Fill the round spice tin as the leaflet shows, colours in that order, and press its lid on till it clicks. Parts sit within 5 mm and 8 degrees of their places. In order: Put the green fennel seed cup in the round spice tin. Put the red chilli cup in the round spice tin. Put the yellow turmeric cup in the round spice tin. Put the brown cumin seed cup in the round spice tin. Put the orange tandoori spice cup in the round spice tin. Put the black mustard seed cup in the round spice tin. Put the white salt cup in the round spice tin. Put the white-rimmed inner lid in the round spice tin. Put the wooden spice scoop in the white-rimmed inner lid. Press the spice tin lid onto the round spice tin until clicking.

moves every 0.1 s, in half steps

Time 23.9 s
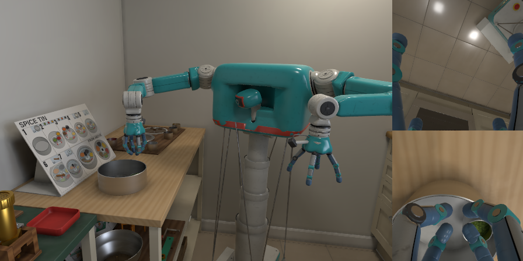C515 R439597520502600501554500416020t500483623i517500623m500517623r483500623e436539590 L594589451501600500415501552126t500573623i573500623m500427623r427500623e665530456

R500500604500512500500e489472599
R492500604502512501500e496464598
R482500603502514501500e502458590
R472500600500514500500
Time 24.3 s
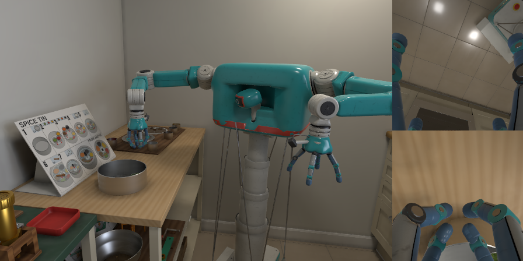C515 R436598542501600501545500411020t500483623i517500623m500517623r483500623e435532611 L594589451501600500415501552126t500573623i573500623m500427623r427500623e665530456

R463498596500514500500
R456498592500514500500
R448500589500514500500
R443498588500514500500
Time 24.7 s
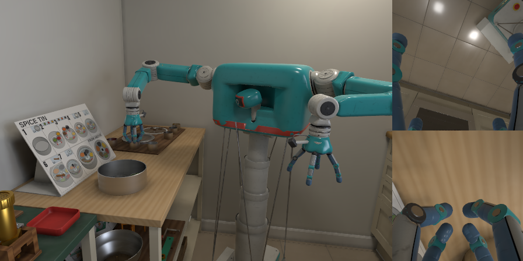C515 R426598562501600500535500406020t500483623i517500623m500517623r483500623e439520628 L594589451501600500415501552126t500573623i573500623m500427623r427500623e665530456

R440498583500512500500
R436498580500512500500
R433498579500514500500
R429498576501514502500
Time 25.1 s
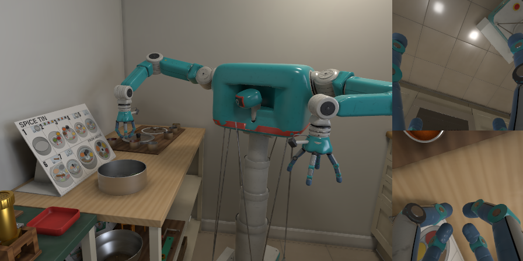C515 R413598578501600500527500404020t500483623i517500623m500517623r483500623e443511635 L594589451501600500415501552126t500573623i573500623m500427623r427500623e665530456

R429500576501514502500
R429500576500512500500
R429498576500512500500
R430502574499510502500
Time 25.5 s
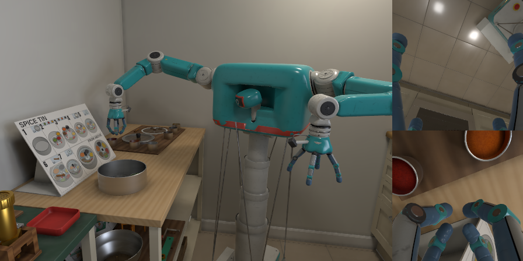C515 R398598594500600500518500402020t500483623i517500623m500517623r483500623e444509637 L594589451501600500415501552126t500573623i573500623m500427623r427500623e665530456

R432514573499510502500
R438528566500508500500
R453536549
R471532531
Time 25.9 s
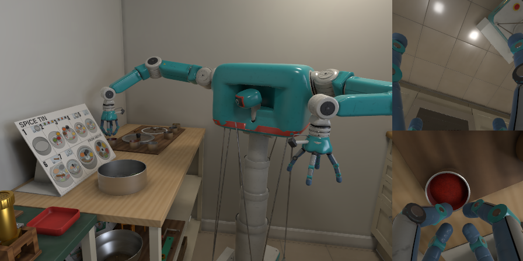C515 R384605608500600500512500401020t500483623i517500623m500517623r483500623e443517636 L594589451501600500415501552126t500573623i573500623m500427623r427500623e665530456

R487516515
hold
R502498501
hold
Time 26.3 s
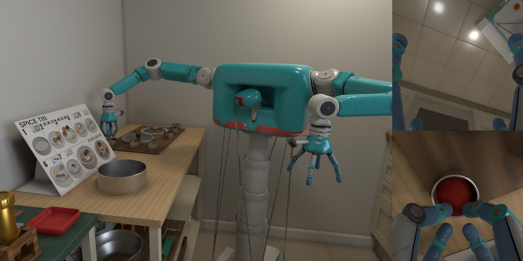C515 R383606609500600500512500401020t500483623i517500623m500517623r483500623e442519636 L594589451501600500415501552126t500573623i573500623m500427623r427500623e665530456

R498502499
R490516493
R486528490t500505500i495500500m500495500r506500500
R491530493
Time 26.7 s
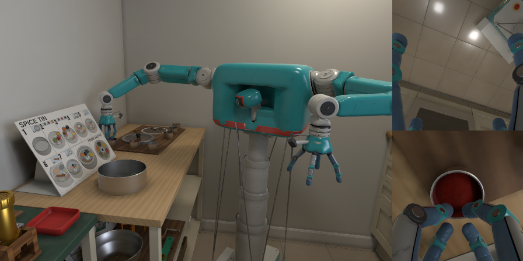C515 R381611608500600500512500401016t500485623i515500623m500515623r485500624e441524634 L594589451501600500415501552126t500573623i573500623m500427623r427500623e665530456

R498522499t500506500i495500500
R499510502t500506500i494500500m500495500r506500500
Rt500505500i494500500m500495500r506500500
Rt500506500i494500500m500495500r501500499
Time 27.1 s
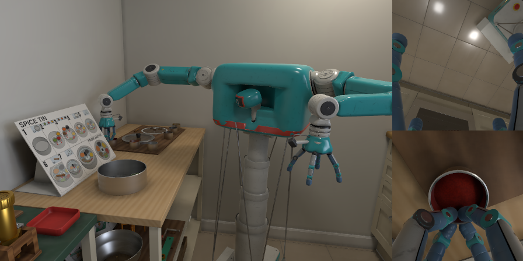C515 R381613608500600500512500401007t500491624i509500624m500511624r490500625e440526633 L594589451501600500415501552126t500573623i573500623m500427623r427500623e665530456

R502498501t500506499i494500499m500500499
Rt500503498i496500498m500495498r507500497
Rt500508494i487500492m500487492r516500492
Rt500513490i480500486m500479487r524500486
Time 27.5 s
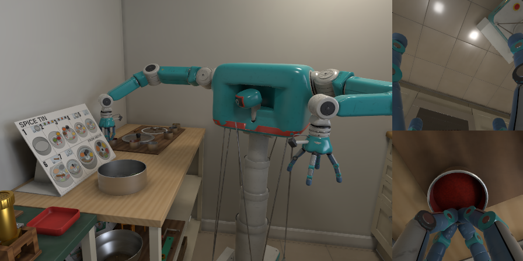C515 R381613608500600500512500401003t500493623i507500623m500509623r491500624e440526633 L594589451501600500415501552126t500573623i573500623m500427623r427500623e665530456

Rt500516489i477500483m500477484r526500483
Ri478500484m500478486r524500484
hold
Rt500515491i479500485
hold
